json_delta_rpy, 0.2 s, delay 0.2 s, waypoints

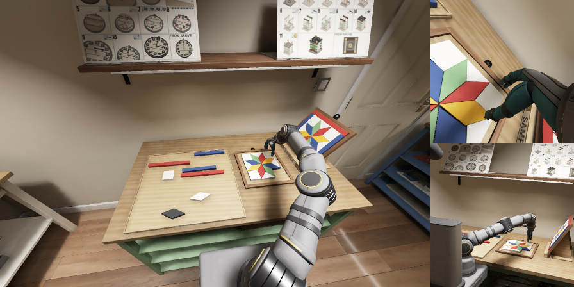R 614 -254 58, -12 -1 -99, 99 2 -12, 63, tips 13 2 105, 20 77 106, 6 77 105. Base. Camera 24 147 645, 76 -10 -64, -12 -99 0

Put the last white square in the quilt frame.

{"arm": {"position": {"x": -9.9, "y": 81.9, "z": 0.0}, "rotation": {"roll": 0.0, "pitch": -0.3, "yaw": -0.3}, "grip": 0.80, "thumb": {"thumb_x": -0.5, "thumb_y": -1.0, "thumb_z": 0.0}, "index": {"index_x": 0.0, "index_y": 0.7, "index_z": 0.0}, "middle": {"middle_x": 0.0, "middle_y": 1.0, "middle_z": 0.0}}, "base": {"forward": -0.2, "left": -0.7, "turn_left": 0.0}}
